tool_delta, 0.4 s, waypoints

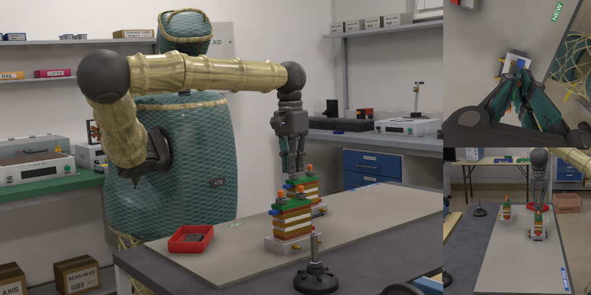R 173 260 1338, 0 100 1, -56 -1 83, 7. Camera 410, -1 15 99, 100 6 0

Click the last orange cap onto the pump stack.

R500500505500500499493
